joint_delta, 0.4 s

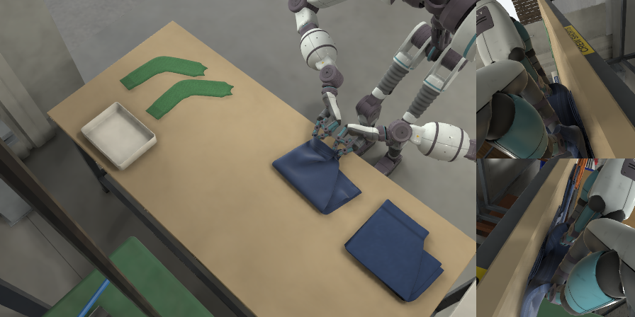R joints 43 48 -55 128 -16 -28 -18, 609 -42 49, 95 3 -31, -1 100 5, 0, tips 22 58 152, 24 78 154, 9 56 78. L joints 33 48 -45 129 -12 -23 -25, 601 74 46, 95 -2 -31, 0 100 -9, 0, tips 23 -46 152, 25 -69 154, 9 -56 79. Torso joints 452. Base. Camera 1488 541 1677, -30 -38 -88, -76 65 -2

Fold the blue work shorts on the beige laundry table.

R476495508502478499503501t504530484i506468487m500500500 L479495506502484504500500t503467486i506532484m500500500
